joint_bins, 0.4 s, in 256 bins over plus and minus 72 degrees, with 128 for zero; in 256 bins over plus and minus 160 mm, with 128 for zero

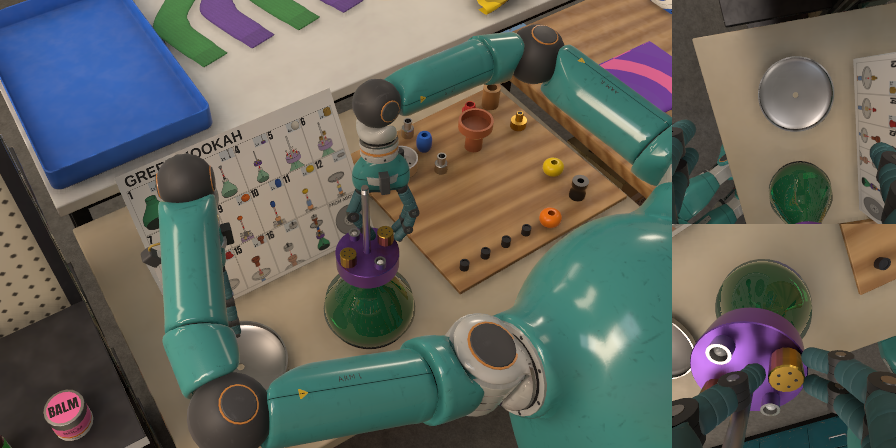R joints 130 30 -72 86 -66 89 27, 415 110 212, -20 12 -97, -52 -86 0, 27, tips 0 -23 146, 12 21 147, -12 22 147. L joints 131 103 -81 103 -70 103 10, 453 404 273, 1 0 -100, 93 -36 0, 126, tips 0 75 145, 12 -74 147, -12 -74 147. Torso joints 348. Base. Camera -228 661 1231, 53 -37 -76, -63 -78 -5

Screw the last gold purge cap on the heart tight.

128 128 128 128 128 128 128 33 128 131 128 128 124 128 128 123 128 128 128 128 128 128 128 128 255 128 128 128 128 128 128 128 128 128 128 128 128 128
